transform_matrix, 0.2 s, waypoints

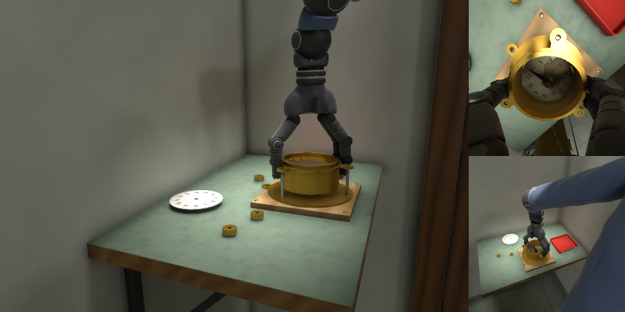R 683 -14 72, 0 0 -100, -14 -99 0, 119, tips 0 -71 176, 15 70 178, -15 70 178. Base. Camera 41 374 279, 92 -31 -23, -33 -94 -3
matrix: 0.990 -0.143 0.002 0.683 -0.143 -0.990 -0.002 -0.014 0.002 0.001 -1.000 0.072; gripper: 0.119; thumb: 0.000 -0.071 0.176; index: 0.015 0.070 0.178; middle: -0.015 0.070 0.178
base: 0.000 0.000 0.000

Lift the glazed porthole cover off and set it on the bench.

matrix: 0.990 -0.143 0.001 0.684 -0.143 -0.990 -0.002 -0.014 0.001 0.002 -1.000 0.095; gripper: 0.104; thumb: 0.000 -0.052 0.178; index: 0.015 0.052 0.179; middle: -0.015 0.051 0.179
base: 0.000 0.000 0.001
